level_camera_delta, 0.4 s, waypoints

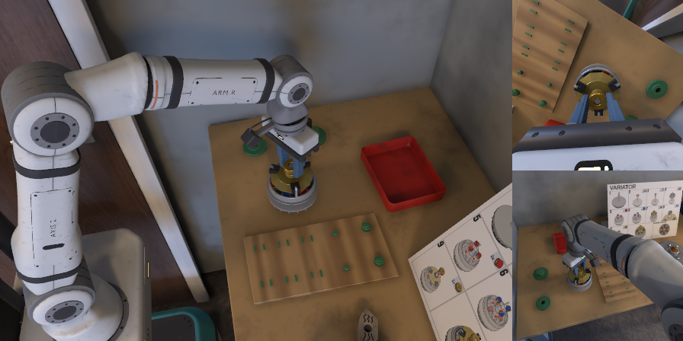R 8 720 589, 0 100 0, -65 0 76, 31. Camera 829, -7 78 63, 100 9 0

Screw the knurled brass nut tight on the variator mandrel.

R500500499500498500515
